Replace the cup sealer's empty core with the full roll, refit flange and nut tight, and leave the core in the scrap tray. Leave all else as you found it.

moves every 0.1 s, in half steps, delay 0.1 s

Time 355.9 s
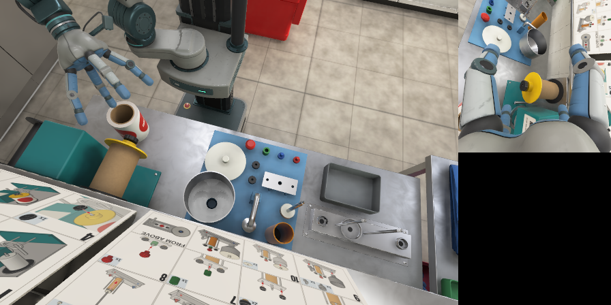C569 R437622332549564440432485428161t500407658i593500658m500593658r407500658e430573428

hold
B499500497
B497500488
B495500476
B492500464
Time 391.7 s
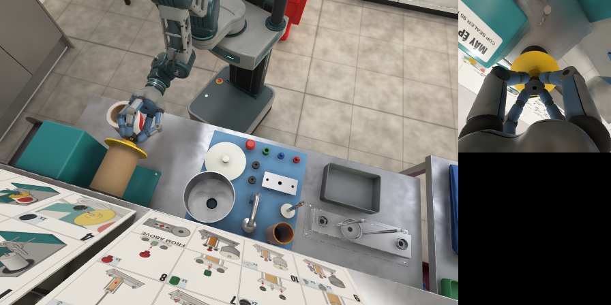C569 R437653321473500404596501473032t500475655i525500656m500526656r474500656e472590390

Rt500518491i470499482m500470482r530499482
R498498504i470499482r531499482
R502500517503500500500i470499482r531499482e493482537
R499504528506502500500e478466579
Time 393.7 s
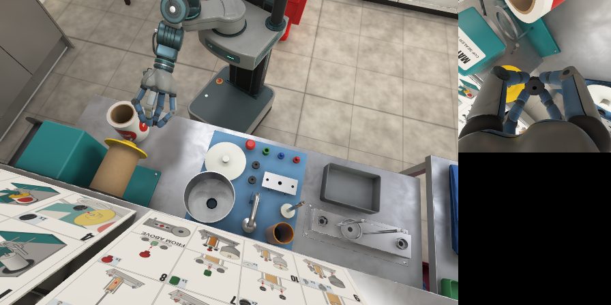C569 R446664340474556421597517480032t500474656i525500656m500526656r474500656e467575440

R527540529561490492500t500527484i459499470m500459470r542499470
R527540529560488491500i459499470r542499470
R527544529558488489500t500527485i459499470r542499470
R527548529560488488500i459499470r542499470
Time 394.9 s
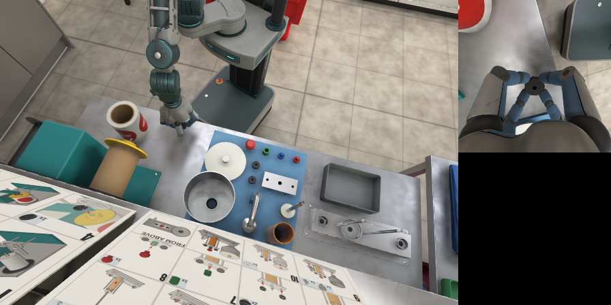C569 R461703356500600501599500513032t500475655i525500656m500526656r474500656e466587408

R500522500i459498470r542498470
Ri459498470r542498470
Ri459498470r542498470
Ri459498470r542498470
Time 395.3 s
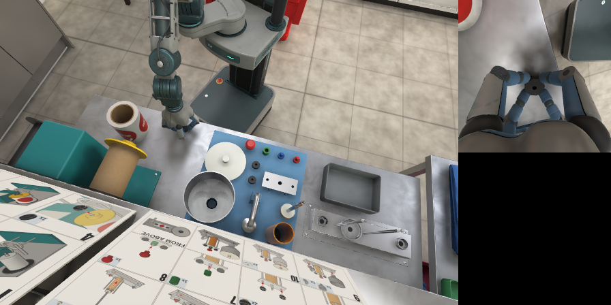C569 R461708356500600500599500513032t500475655i525500656m500526656r474500656e466590405

Ri459498470r542498470
Rt500516493i473499485m500473485r528499485
Rt500503499i495500498m500495498r505500498
Rt500498500i502500500m500502500r498500500
R500500500t500497500i504500500m500504500r496500500
Rt500493500i508500500m500507500r492500500
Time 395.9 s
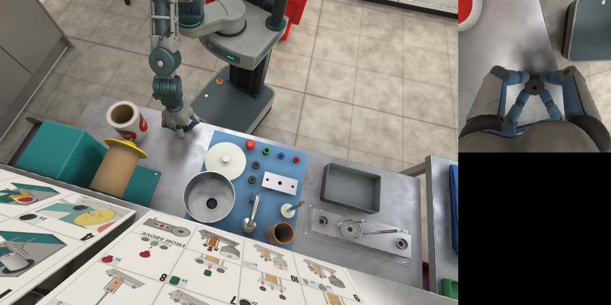C569 R461708356500600500599500513036t500473656i527500656m500527656r472500657e466589405

Rt500490501i510500501m500509501r491500501
Rt500492501i508500501m500507501
Rt500496501i504500501
R500492500
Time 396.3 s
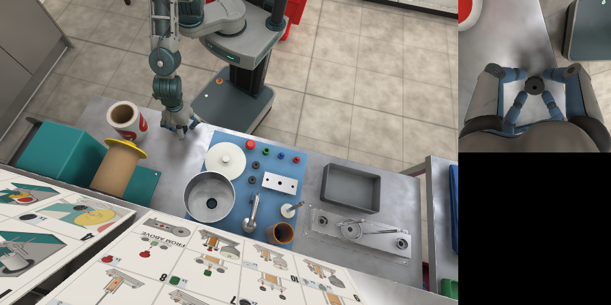C569 R461708356500600500599500513053t500464657i536500657m500536657r464500657e466590405

R500470500
R496446496491502503500
R488428487476506509500
R479424478460512513500
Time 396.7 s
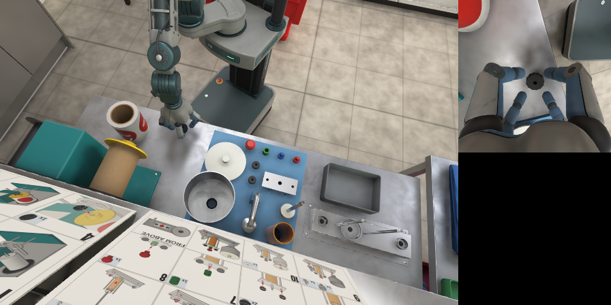C569 R461702356499600498599501513055t500463657i537500657m500537657r463500657e466586409

R475432474450514514500
R475442471446514515500
R474446469444514514500
R473446468443514510500
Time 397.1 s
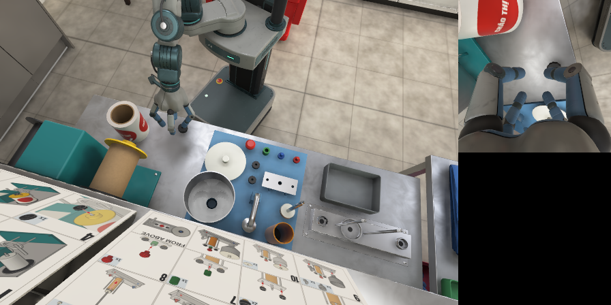C569 R456687350487593466599514501055t500463657i537500657m500537657r463500657e467578426

R473448468442512508500e497496544
R474448469440512507500
R474448469440510507500
R474450467440508504500
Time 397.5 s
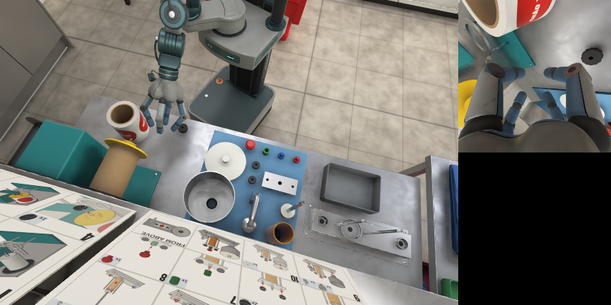C569 R450675342477570433597517485055t500463657i537500657m500537657r463500657e467577435

R473452465441506501500
R471450467439504500500
R470452465438504498500
R472454461441500498500
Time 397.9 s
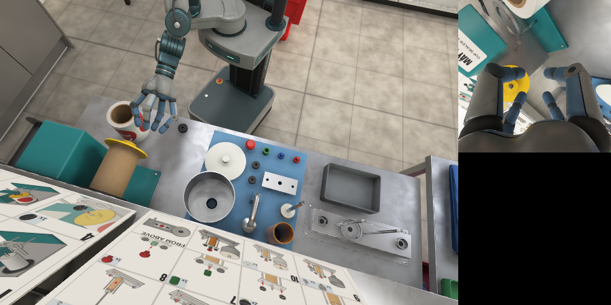C569 R444663335472536411596509474055t500463657i537500657m500537657r462500658e468580430

R475462453450498500500
R475474447463498499500
R479488446480500499500
R480496447492502500500
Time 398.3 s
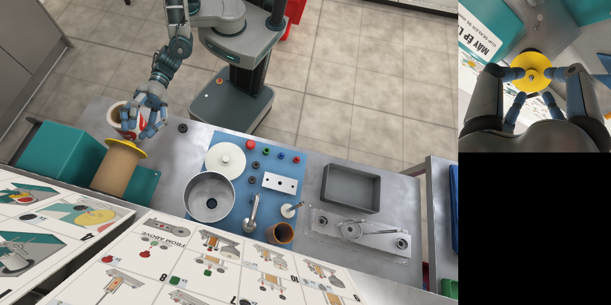C569 R439654325473503404596499473055t500463657i537500657m500537657r462500658e468592418

R485498451
R487500463
R492500480
hold
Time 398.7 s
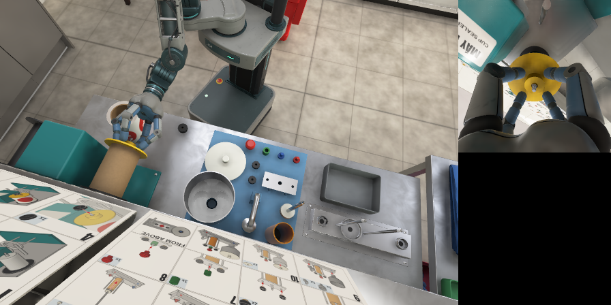C569 R435654316473500404596498473055t500463657i537500657m500537657r462500658e465593411

Ri501500500
hold
Rt500503500i497500500m500497500r503500500
Rt500511500i489500500m500489500r512500500
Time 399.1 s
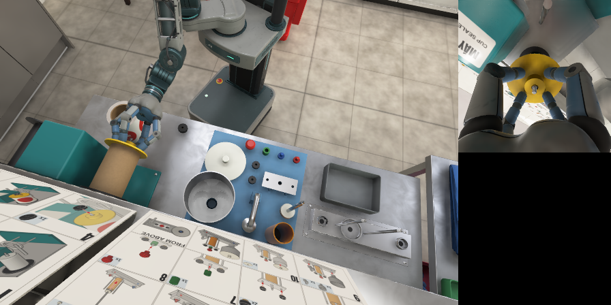C569 R435653315473500404596498473055t500463657i537500657m500537657r463500657e465593411

Rt500511500
Rt500511500i489500500m500489500r512500500
Rt500508497i487500495m500487495r513500495
Rt500519489i470500483m500470483r529500483
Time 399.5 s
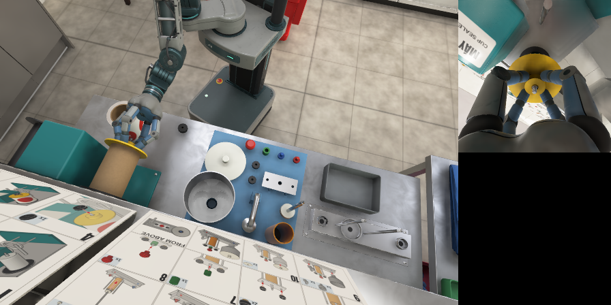C569 R435653315473500404596498473036t500473658i529500658m500528658r473500658e465593411

R500502497t500529481i456500469m500456468r542500469
R505502514t500529482i457500469r542500469
R510502534r541500470
R514502550503500500500m500457469
